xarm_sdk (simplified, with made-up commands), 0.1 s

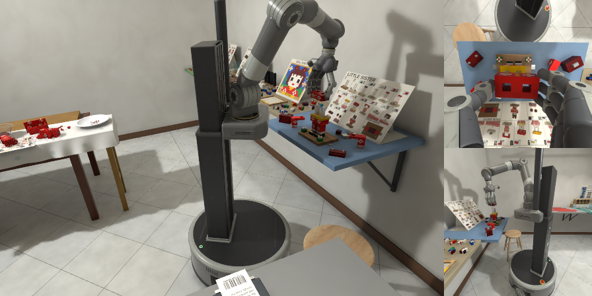R 410 179 1022, -10 -5 -99, -49 87 1, 82, tips 0 -56 176, 30 46 178, 0 49 178, -30 47 178. Base. Camera 209 -1232 1427, -19 87 -45, 98 18 -7
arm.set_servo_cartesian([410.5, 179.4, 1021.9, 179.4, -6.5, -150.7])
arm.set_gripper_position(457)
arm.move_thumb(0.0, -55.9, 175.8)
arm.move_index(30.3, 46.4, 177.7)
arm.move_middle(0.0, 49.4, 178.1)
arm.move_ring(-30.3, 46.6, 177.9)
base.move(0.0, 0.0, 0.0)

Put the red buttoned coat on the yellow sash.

arm.set_servo_cartesian([417.4, 166.8, 1003.8, 180.1, -6.9, -148.5])
arm.set_gripper_position(376)
arm.move_thumb(0.0, -39.8, 174.0)
arm.move_index(30.3, 38.2, 176.8)
arm.move_middle(0.0, 37.7, 177.1)
arm.move_ring(-30.3, 37.2, 176.9)
base.move(0.2, 0.0, 0.0)
